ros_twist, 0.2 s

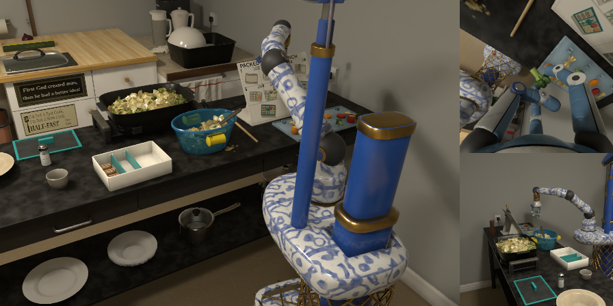R 588 -78 1054, -1 1 -100, 26 -97 -1, 36, tips 0 28 102, 22 11 149, -22 11 149. Base. Camera -904 706 1690, 81 -31 -50, -35 -94 2

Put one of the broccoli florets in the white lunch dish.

twist: {linear: {x: 0.000, y: 0.000, z: 0.000}, angular: {x: 0.00, y: 0.00, z: 0.00}}
gripper: {position: 0.020}
thumb: {thumb_x: 0.000, thumb_y: 0.000, thumb_z: 0.000}
index: {index_x: 0.000, index_y: 0.000, index_z: 0.000}
middle: {middle_x: 0.000, middle_y: 0.000, middle_z: 0.000}
cmd_vel: {linear: {x: 0.014, y: 0.115}, angular: {z: 0.27}}
